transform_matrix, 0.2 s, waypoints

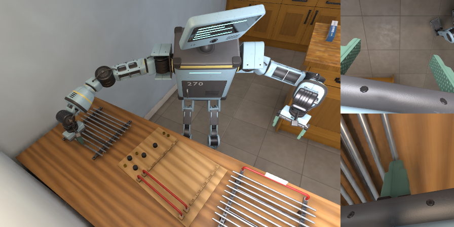R 423 -727 856, 1 -1 -100, 89 -46 2, 0. L 396 405 979, 0 -1 -100, -64 -76 1, 110. Base. Camera 1048 -58 1754, -69 -12 -71, -9 99 -8
right matrix: 0.456 0.890 0.015 0.423 0.890 -0.456 -0.007 -0.727 0.001 0.016 -1.000 0.856; gripper: 0.000
left matrix: 0.764 -0.645 -0.003 0.396 -0.645 -0.764 -0.006 0.405 0.002 0.007 -1.000 0.979; gripper: 0.110
base: 0.000 0.000 0.000

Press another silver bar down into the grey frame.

right matrix: 0.455 0.891 0.008 0.422 0.891 -0.455 -0.001 -0.729 0.003 0.007 -1.000 0.865
left matrix: 0.765 -0.645 -0.006 0.399 -0.645 -0.765 -0.005 0.403 -0.001 0.008 -1.000 0.979
